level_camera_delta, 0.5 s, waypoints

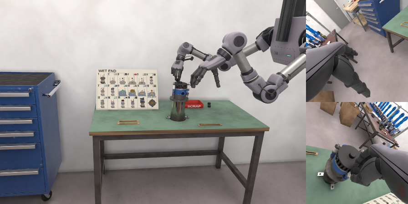R 204 366 1740, -1 100 0, -37 0 -93, 21, tips 15 28 124, 22 64 125, 5 64 126, -11 40 66, -27 38 60. L 245 240 1047, 0 100 0, 100 0 6, 96, tips 15 12 123, 26 -105 124, 5 -106 125, -16 -106 122, -40 -102 103. Base. Camera 653, 1 30 95, 100 -4 0

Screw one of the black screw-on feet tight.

R500500499500579499483t501512496i500494499m500495498r500501495l500500495 L500500500500500500500t500500500i500500500 B500500500
